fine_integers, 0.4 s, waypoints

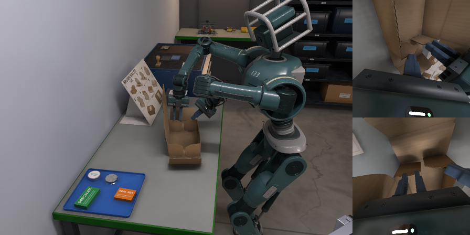R 464 -134 87, 8 15 -99, -100 -1 -8, 19. L 374 -140 89, 64 -20 -74, 71 -21 67, 0. Base. Camera 451 1285 863, 1 -88 -48, -100 0 -1
46380,-13380,8744,-21245,20889,657,1931,37395,-13961,8886,19976,14789,5693,0,0,0,0

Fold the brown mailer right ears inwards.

44356,-13350,8743,-22033,22013,3016,5630,37480,-13771,8418,20056,14962,5731,27,-1,13,1
